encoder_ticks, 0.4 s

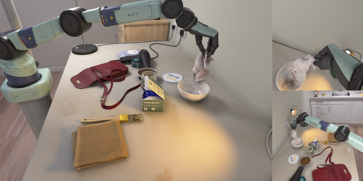R joints -62 72 -1 8 5 49 -6, 423 800 248, 10 22 -97, 39 89 25, 0, tips 15 40 125, 22 52 126, 4 51 125, -13 47 121, -27 49 109. Camera 947 318 497, -79 27 -56, 32 95 0
1347,2871,2038,2136,2110,2604,1981,0,15,40,125,22,52,126,4,51,125,-13,47,121,-27,49,109

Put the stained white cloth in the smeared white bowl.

1348,2830,2049,2315,2115,2481,1958,0,17,59,117,20,39,121,4,47,123,-13,47,121,-27,49,109
